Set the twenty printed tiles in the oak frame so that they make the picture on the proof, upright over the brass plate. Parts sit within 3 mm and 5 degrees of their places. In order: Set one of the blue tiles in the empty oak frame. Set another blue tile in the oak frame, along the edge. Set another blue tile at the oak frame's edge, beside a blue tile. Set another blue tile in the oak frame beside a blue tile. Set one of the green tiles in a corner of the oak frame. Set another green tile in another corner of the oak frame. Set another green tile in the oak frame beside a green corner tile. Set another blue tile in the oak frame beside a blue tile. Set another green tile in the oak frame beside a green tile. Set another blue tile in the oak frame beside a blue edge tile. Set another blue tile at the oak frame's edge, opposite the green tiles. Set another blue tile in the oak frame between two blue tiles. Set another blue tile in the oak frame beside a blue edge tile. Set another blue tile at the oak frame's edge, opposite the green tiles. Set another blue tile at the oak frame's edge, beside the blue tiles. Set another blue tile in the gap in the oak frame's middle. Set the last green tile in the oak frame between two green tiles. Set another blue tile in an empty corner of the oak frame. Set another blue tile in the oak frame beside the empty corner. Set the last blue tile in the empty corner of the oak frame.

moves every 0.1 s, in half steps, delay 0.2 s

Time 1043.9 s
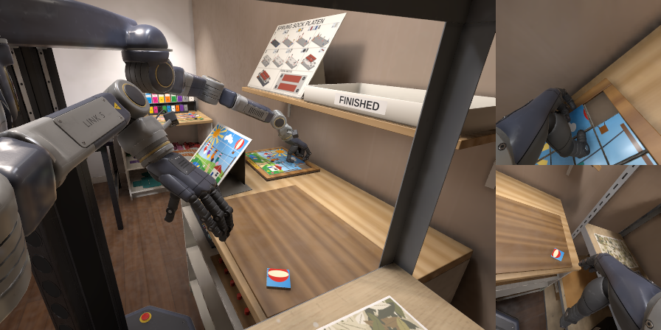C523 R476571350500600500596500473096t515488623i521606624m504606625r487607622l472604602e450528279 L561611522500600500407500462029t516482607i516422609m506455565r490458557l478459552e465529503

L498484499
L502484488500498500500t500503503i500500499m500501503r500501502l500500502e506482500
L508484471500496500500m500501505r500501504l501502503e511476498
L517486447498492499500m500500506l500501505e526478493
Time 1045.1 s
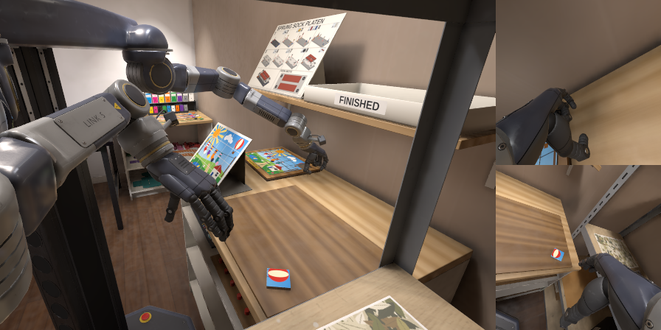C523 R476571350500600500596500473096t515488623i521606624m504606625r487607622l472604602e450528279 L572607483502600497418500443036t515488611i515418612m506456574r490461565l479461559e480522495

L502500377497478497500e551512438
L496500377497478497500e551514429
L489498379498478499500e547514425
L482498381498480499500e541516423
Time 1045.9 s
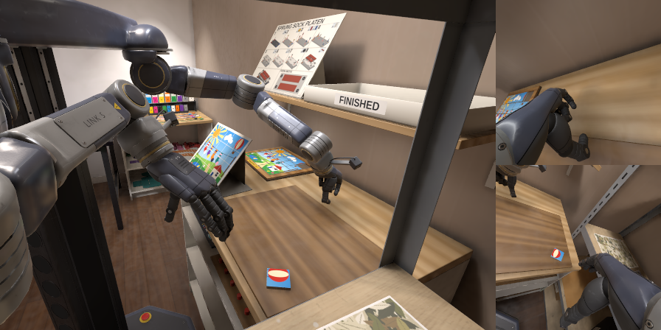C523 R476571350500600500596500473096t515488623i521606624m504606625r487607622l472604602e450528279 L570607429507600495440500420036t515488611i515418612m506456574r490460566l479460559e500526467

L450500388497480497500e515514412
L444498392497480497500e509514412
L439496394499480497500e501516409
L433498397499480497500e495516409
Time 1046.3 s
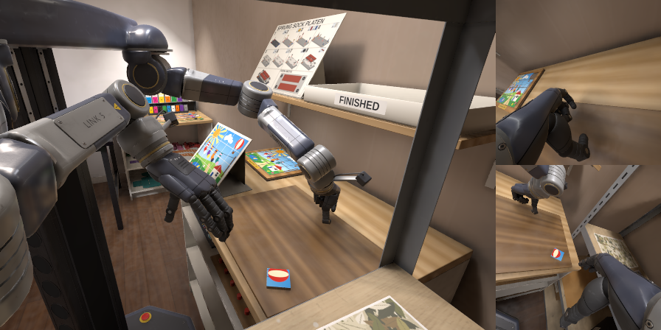C523 R476571350500600500596500473096t515488623i521606624m504606625r487607622l472604602e450528279 L560607404510599495454500411036t515488611i515418612m506456574r490460566l479460559e505529448

L428500401499480497500e489516409
L424498406499480497500e484508409
L420496409499480497500e480504410
L417496412499482497500e473506411
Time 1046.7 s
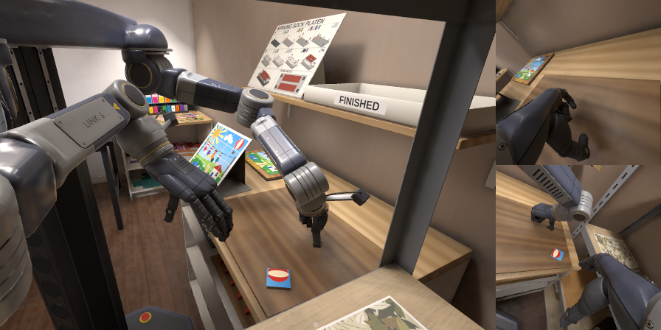C523 R476571350500600500596500473096t515488623i521606624m504606625r487607622l472604602e450528279 L545607381513599496468500405036t515488611i515418612m506456574r490460566l479460559e504532428

L414498415499482497500e465510415
L420498428499484497500e464510425
L432498441499486497500e465508438
L449498458498490499500e473502458
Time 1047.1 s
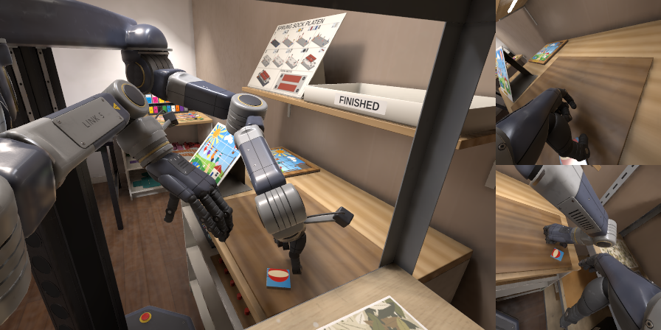C523 R476571350500600500596500473096t515488623i521606624m504606625r487607622l472604602e450528279 L527607362516599498482500402036t515488611i515418612m506456574r490460566l479460559e498534409

L467498475498494499500
L483500489
L492504497500500500500
hold
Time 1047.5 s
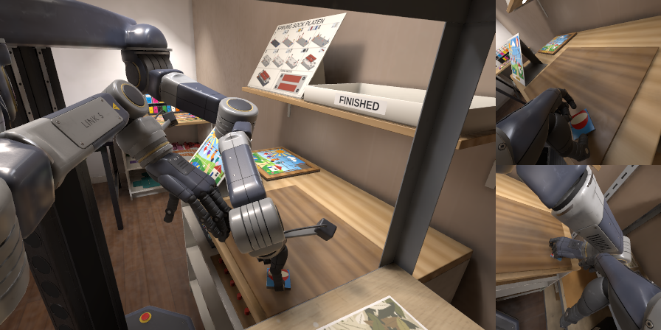C523 R476571349500600500596500473096t515488623i521606624m504606625r487607622l472604602e450527279 L518606353517598498489500401036t515488611i515418612m506456574r490460566l479460559e493535399

L499502502
hold
hold
L499498504
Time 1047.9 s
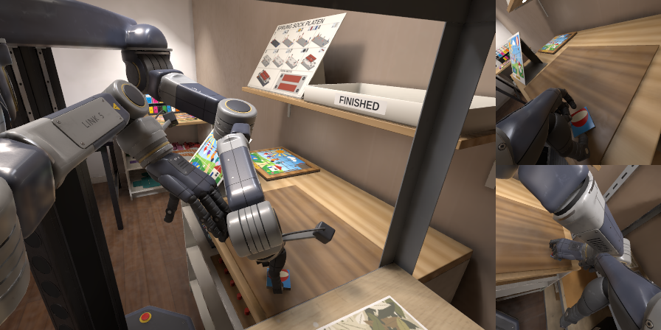C523 R476571349500600500596500473096t515488623i521606624m504606625r487607622l472604602e450528279 L517607353517598498489500401036t515488611i515418612m506456574r490460566l479460559e492535398

hold
hold
L499496502501500504500
L499494502501500509500
L501494503500500513500
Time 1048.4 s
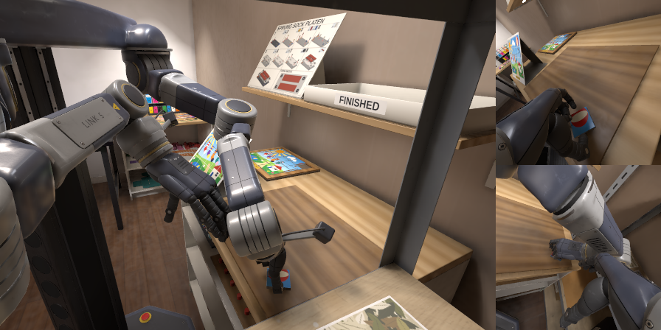C523 R476571350500600500596500473096t515488623i521606624m504606625r487607622l472604602e450528279 L517607353517599498489500401036t515488611i515418612m506456574r490460566l479460559e492535398

L501492503501500515500
L499492502501500515500
L499494502502500513500
L499494504501500509500
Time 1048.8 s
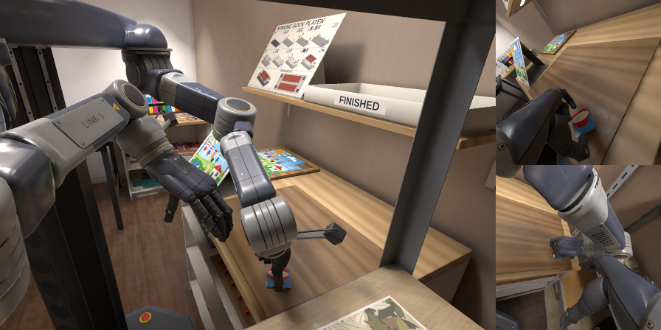C523 R476571350500600500596500473096t515488623i521606624m504606625r487607622l472604602e450528279 L517606353507600499489500401036t515488611i515418612m506456574r490460566l479460559e492535397

L499496504500500506500
hold
hold
hold
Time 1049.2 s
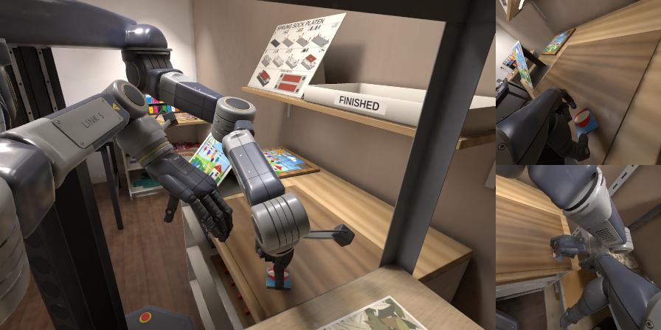C523 R476571349500600500596500473096t515488623i521606624m504606625r487607622l472604602e450528279 L517605353500600500489500401036t515488611i515418612m506456574r490460566l479460559e491534396

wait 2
L500500506
hold
L500500506
L499498504
hold
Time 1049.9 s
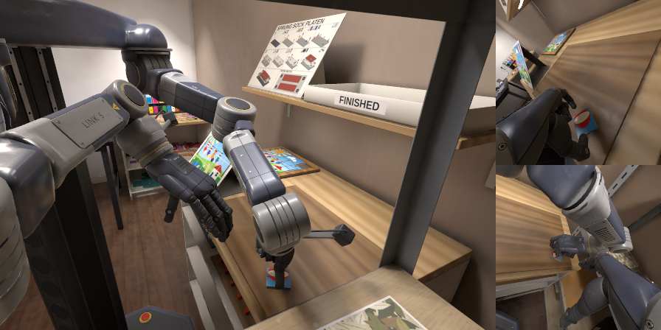C523 R476571349500600500596500473096t515488623i521606624m504606625r487607622l472604602e450528279 L517605353500600500489500401036t515488611i515418612m506456574r490460566l479460559e491534397

hold
hold
Le494518500
Le489530500
Le489526500
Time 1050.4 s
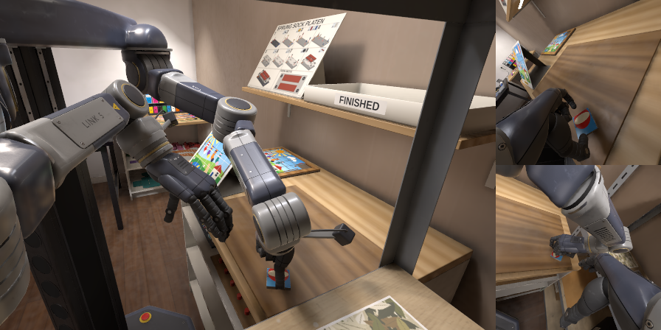C523 R476571350500600500596500473096t515488623i521606624m504606625r487607622l472604602e450528279 L517605354500600500489500401036t515488611i515418612m506456574r490460566l479460559e491534397

Le488524498
Le488522498
hold
hold
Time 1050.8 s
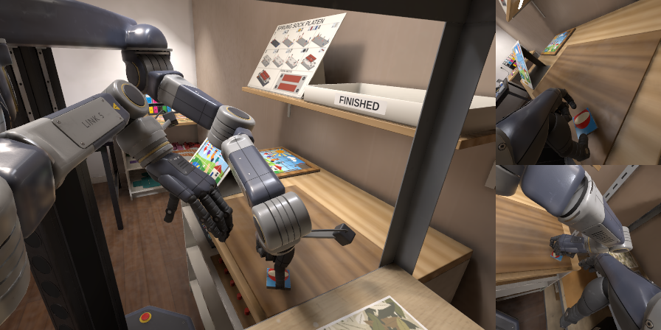C523 R476571350500600500596500473096t515488623i521606624m504606625r487607622l472604602e450527279 L518605354500600500489500401036t515488611i515418612m506456574r490460566l479460559e489540397

hold
hold
Le506486496
Le510476495
Le511474493
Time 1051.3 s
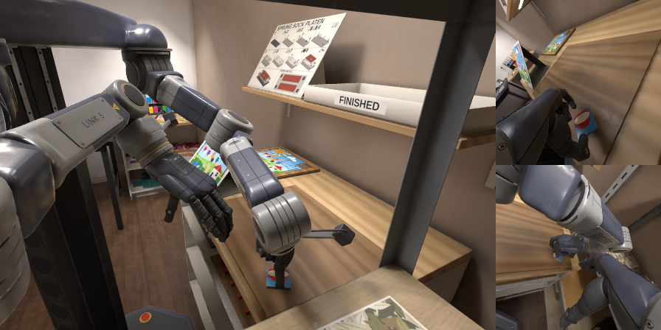C523 R476571350500600500596500473096t515488623i521606624m504606625r487607622l472604602e450528279 L517605354500600500489500401036t515488611i515418612m506456574r490460566l479460559e488542397

Le509474493
L497498501500500500500e507468494
Le504470489
Le502474488
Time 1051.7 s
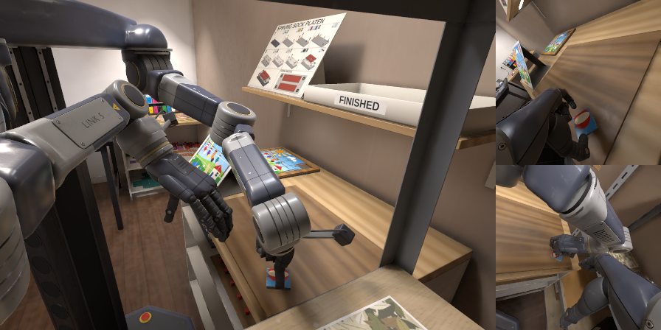C523 R476571350500600500596500473096t515488623i521606624m504606625r487607622l472604602e450528279 L518605354500600500489500401036t515488611i515418612m506456574r490460566l479460559e491536397

L499498504499500496500
L498500506499500491500
L496502505498500489500e506494507
L494502504497500486500
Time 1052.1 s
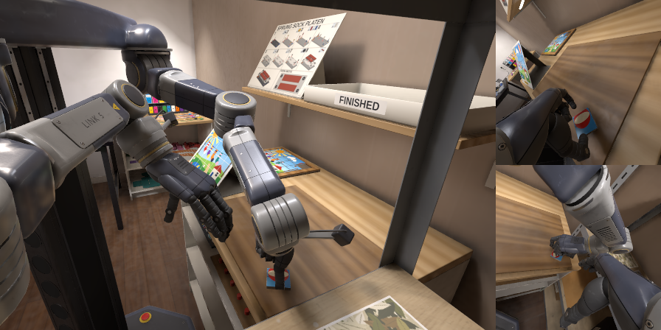C523 R476571349500600500596500473096t515488623i521606624m504606625r487607622l472604602e450528279 L517605353502600500489500401036t515488611i515418612m506456574r490460566l479460559e492531396

L495500502497500484500
L497500503499500487500
L497500503500500489500
hold
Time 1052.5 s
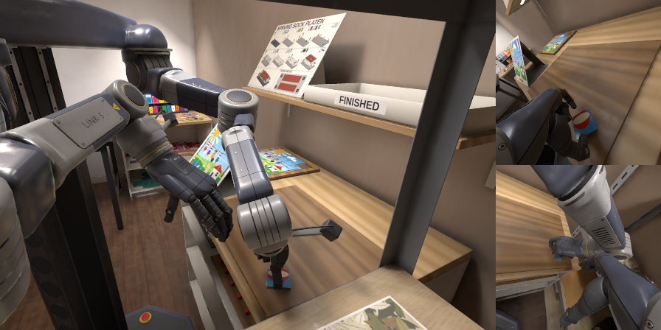C523 R476571350500600500596500473096t515488623i521606624m504606625r487607622l472604602e450528279 L517606354512599498489500401036t515488611i515418612m506456574r490460566l479460559e494530398

L497502501
L499504502
L499504504
hold
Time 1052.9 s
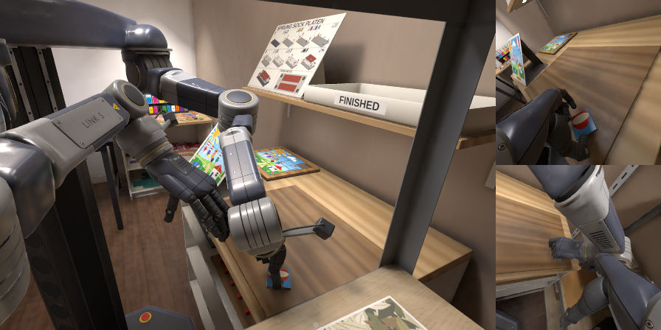C523 R476571350500600500596500473096t515488623i521606624m504606625r487607622l472604602e450528279 L517606354517599498489500401036t515488611i515418612m506456574r490460566l479460559e494530398

hold
L497500501
R499494502 L497496501
R499488502e499486497 L499488502e499488497
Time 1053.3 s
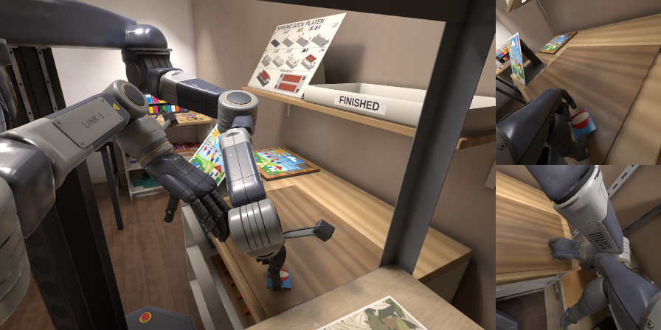C523 R476571350500600500596500473096t515488623i521606624m504606625r487607622l472604602e450528279 L517607354517599498489500401036t515488611i515418612m506456574r490460566l479460559e493531398

R499486504e498482499 L499484502e499484497
R497492503
L497498503
hold
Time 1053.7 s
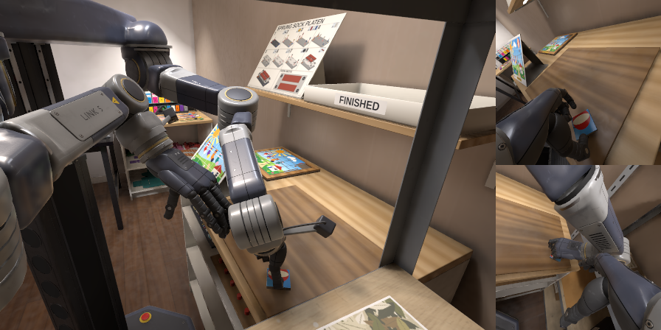C523 R476569350500600500596500473096t515488623i521606624m504606625r487607622l472604602e450525279 L517605354517599498489500401036t515488611i515418612m506456574r490460566l479460559e493529398

hold
hold
hold
Le499486496
Le499472485
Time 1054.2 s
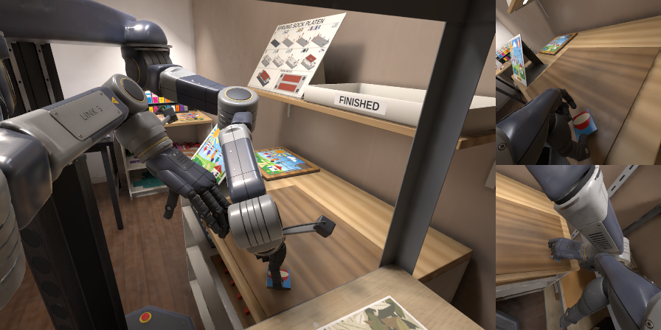C523 R476569349500600500596500473096t515488623i521606624m504606625r487607622l472604602e450525279 L517605354517599498489500401036t515488611i515418612m506456574r490460566l479460559e493529398

Le497466484
Le496472482
Le495472485
Le494474487
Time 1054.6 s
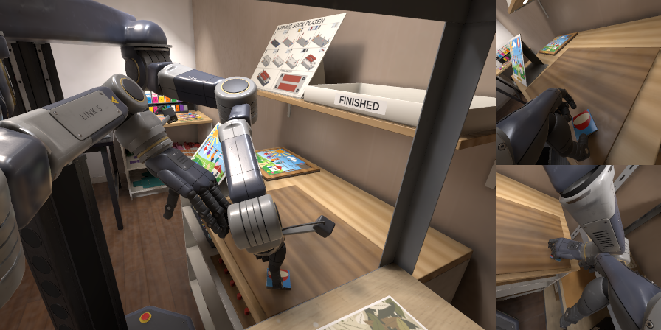C523 R476569349500600500596500473096t515488623i521606624m504606625r487607622l472604602e450525279 L517605354517599498489500401036t515488611i515418612m506456574r490460566l479460559e493524395

hold
hold
hold
L499500504501500498500 B499500499
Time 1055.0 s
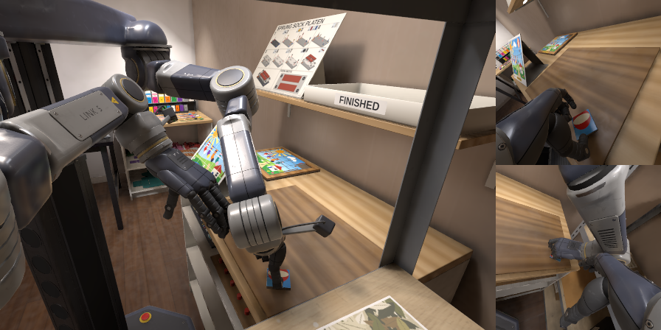C523 R476569349500600500596500473096t515488623i521606624m504606625r487607622l472604602e450525279 L517605354517599498489500401036t515488611i515418612m506456574r490460566l479460559e492518393

B491501491
B476503477
L493494502 B461505463
B453505456
B454505457
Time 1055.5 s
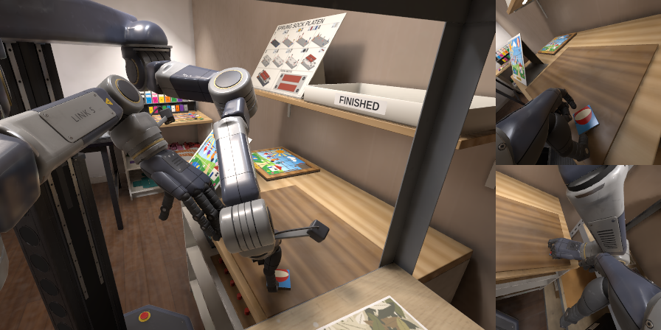C523 R472570348499600500595501469096t515488623i521606624m504606625r487607622l472604602e442525280 L513606352517599498486500401036t515488611i515418612m506456574r490460566l479460559e488518392

B462504464
L512506503 B477503478
hold
hold
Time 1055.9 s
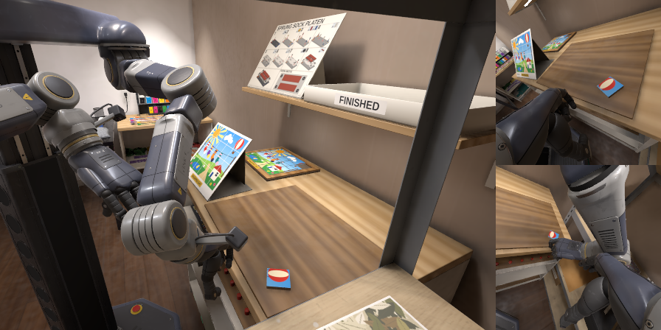C523 R444568349501600500591499458096t515488623i521606624m504606625r487607622l472604602e409525283 L485604346518598496473501404036t515488611i515418612m506456574r490460566l479460559e469519388

hold
hold
hold
hold
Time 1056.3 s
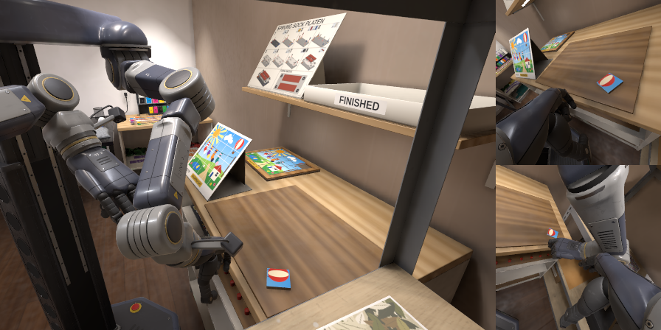C523 R446570348499600500590501456096t515488623i521606624m504606625r487607622l472604602e406525284 L487606345516599496472500404036t515488611i515418612m506456574r490460566l479460559e468519388

hold
hold
hold
hold
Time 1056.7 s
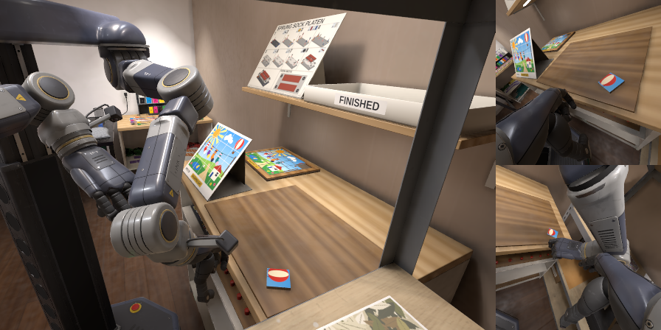C523 R444569348500600500590500457096t515488623i521606624m504606625r487607622l472604602e406525284 L485605346517598495472500404036t515488611i515418612m506456574r490460566l479460559e468519388

hold
Le505522507
Le509536518
Le507538518
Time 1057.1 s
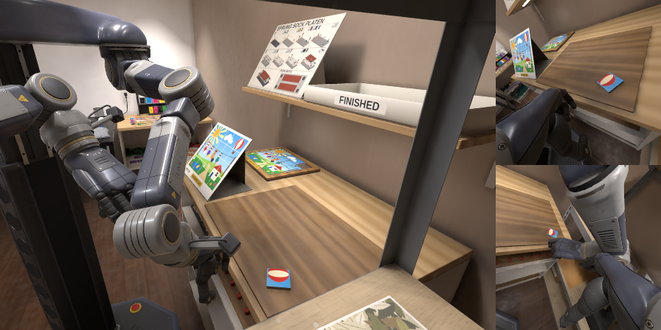C523 R444569348500600500590500456096t515488623i521606624m504606625r487607622l472604602e406525284 L485605346517598496472500404036t515488611i515418612m506456574r490460566l479460559e468519388

Le503536515
Le500536512
Le498536512
Le496536511
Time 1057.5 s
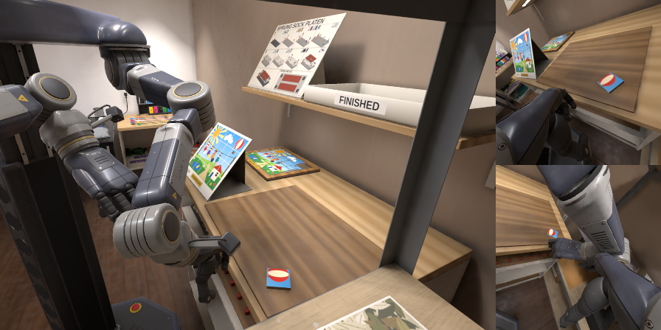C523 R444569348500600500590500457096t515488623i521606624m504606625r487607622l472604602e406525284 L486605346517598496472500404036t515488611i515418612m506456574r490460566l479460559e469526392

Le494532509
hold
hold
hold
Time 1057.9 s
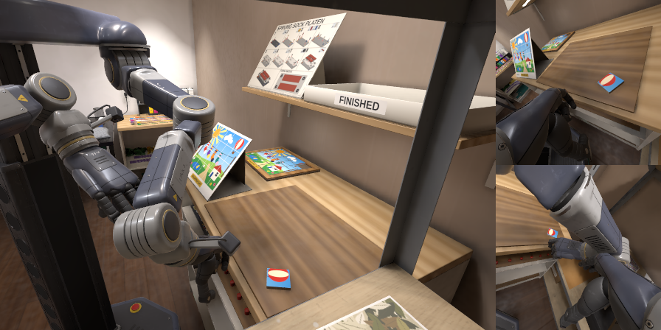C523 R444569348500600500590500457096t515488623i521606624m504606625r487607622l472604602e406525284 L485605346517599496472500404036t515488611i515418612m506456574r490460566l479460559e469534394

L507494495500510500500
L519488487500520502500
L532486479501530504500
L543486475503542505500
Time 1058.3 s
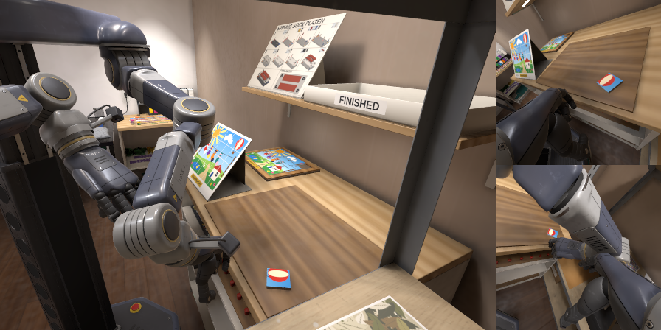C523 R444569348500600500590500457096t515488623i521606624m504606625r487607622l472604602e406525284 L486605345517598495469501405036t515488611i515418612m506456574r490460566l479460559e469534394

L549488476503552505500
L554492483503558507500
L554496494503560505500
L550498503505560505500e537482541
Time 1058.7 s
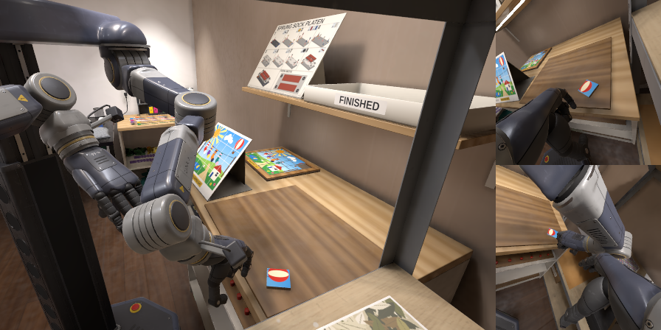C523 R444569348500600500590500457096t515488623i521606624m504606625r487607622l472604602e406525284 L495602339511599493442501419036t515488611i515418612m506456574r490460566l479460559e471531395

L546500514505560505500e542480550
L544502524506560503500
L540506538506560501500
L536508547506558501500
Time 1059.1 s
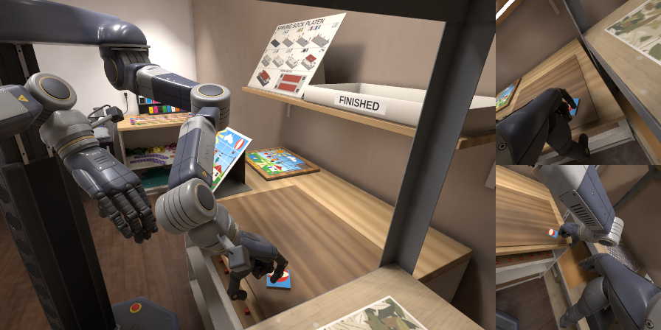C523 R444569348500600500590500457096t515488623i521606624m504606625r487607622l472604602e406525284 L506602339503600494412500453036t515488611i515418612m506456574r490460566l479460559e479527404

L530510548506552501500e531488577
L520512544506542501500e521488563
L514512535504528501500e512496545
L508510524502518500500e507500530
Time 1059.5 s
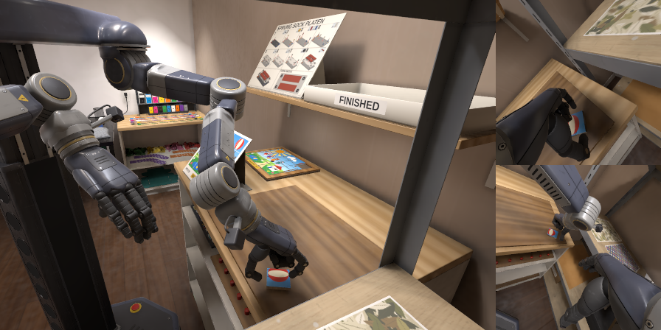C523 R444569348500600500590500457096t515488623i521606624m504606625r487607622l472604602e406525284 L515604348500600498400500495036t515488611i515418612m506456574r490460566l479460559e487525422

L502508511
L499504504
L498504502
hold
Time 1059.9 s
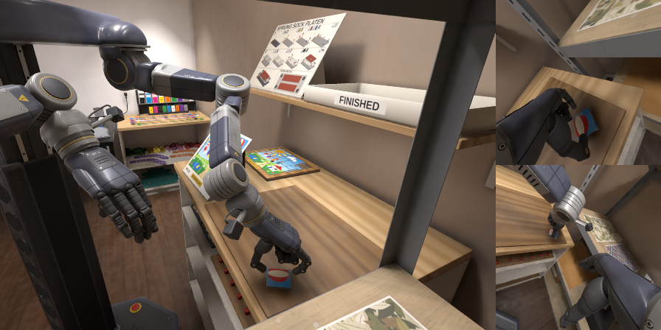C523 R444569348500600500590500456096t515488623i521606624m504606625r487607622l472604602e406525284 L517607354500600500401500511036t515488611i515418612m506456574r490460566l479460559e489524429

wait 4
L498498500
hold
L498498500
hold
hold
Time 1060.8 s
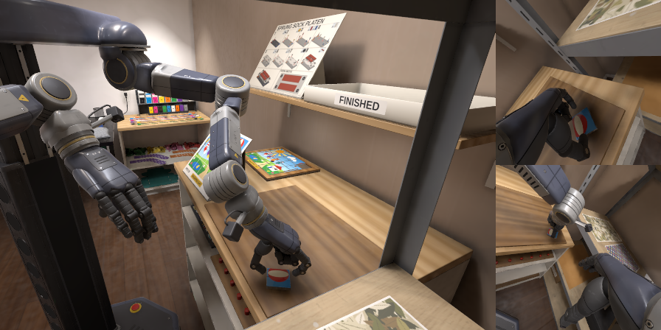C523 R444569348500600500590500457096t515488623i521606624m504606625r487607622l472604602e406525284 L517607353500600500401500511036t515488611i515418612m506456574r490460566l479460559e489524429

L500508502500502500500
L500516502
L500518502
L498516502
L498512502
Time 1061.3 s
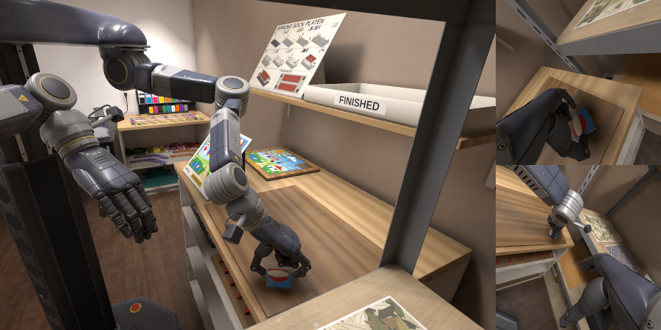C523 R444569348500600500590500457096t515488623i521606624m504606625r487607622l472604602e406525284 L517609353500600500401500512036t515488611i515418612m506456574r490460566l479460559e489526429

L498508502
hold
hold
hold
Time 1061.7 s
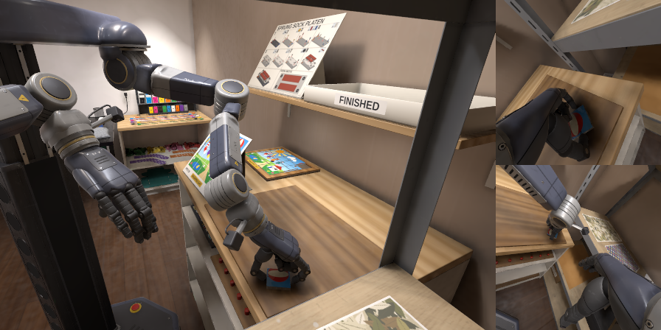C523 R444569348500600500590500457096t515488623i521606624m504606625r487607622l472604602e406525284 L517612354500600500401500512036t515488611i515418612m506456574r490460566l479460559e488528429

hold
Lt501495495i501505495
hold
Li501504496
Lt500501500i500499500
Lt500499501i500502501m500500499r500500499l500500499
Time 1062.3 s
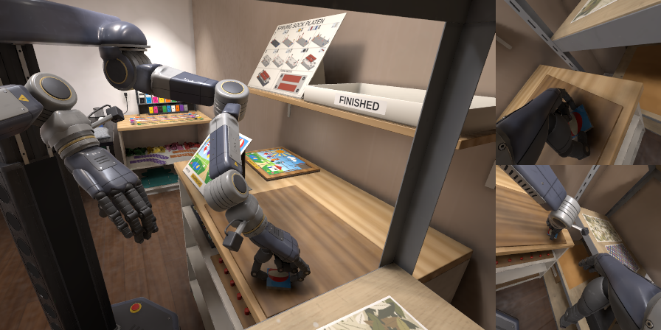C523 R444569348500600500590500457096t515488623i521606624m504606625r487607622l472604602e406525284 L517612354500600500401500512029t516483607i516423608m506456574r490460566l479460559e488528429

Lt500497500i500503500m500500497r500500497l500500497
L500496502
L500492502t500496498i500504498m500500497r500500497
L500484502t501495498i501505498m500500497r500500497l501499498
L498472502m500500497l501499498e505478505
L505472507500498500500t500496499m500500497r500500497l500499498
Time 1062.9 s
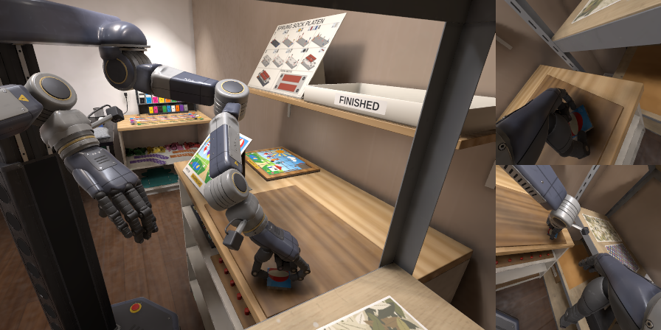C523 R444569348500600500590500457096t515488623i521606624m504606625r487607622l472604602e406525284 L517612354500600500401500512028t516483607i516423608m506456571r490460563l479460556e488527429

L519484518500492500500m500500497l500500498
L539492533500484500500
L556496551500480500500m500499498r499499499l500499498
L567498565500478500500e504498533
